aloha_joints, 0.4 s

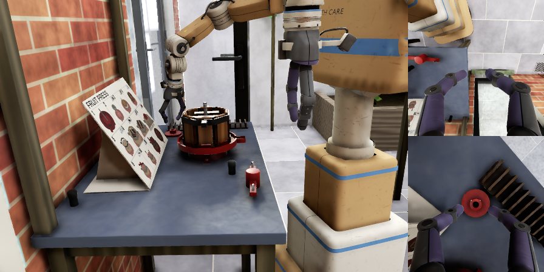R joints 86 53 -123 63 -53 -2 -100, 423 -577 73, 11 -24 -97, -91 -42 0, 42, tips 0 -30 146, 0 29 147. L joints 124 36 -115 129 -70 18 76, 310 244 275, 0 0 -100, 24 97 0, 31, tips 0 24 146, 0 -24 146. Torso joints 591. Base. Camera 602 753 441, -22 -92 -32, -97 25 -5
[2.171, 0.634, -2.009, 2.253, -1.220, 0.323, 1.333, 0.25, 0.000, 0.024, 0.146, 0.000, -0.024, 0.146, 1.496, 0.925, -2.140, 1.104, -0.922, -0.037, -1.737, 0.33, 0.000, -0.030, 0.146, 0.000, 0.029, 0.147, 0.591, 0.000, 0.000, 0.000]

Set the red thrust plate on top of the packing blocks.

[2.171, 0.634, -2.010, 2.252, -1.220, 0.323, 1.333, 0.25, 0.000, 0.024, 0.146, 0.000, -0.024, 0.146, 1.430, 0.888, -2.141, 1.035, -0.869, -0.016, -1.742, 0.33, 0.000, -0.030, 0.146, 0.000, 0.028, 0.146, 0.591, 0.000, 0.000, 0.000]
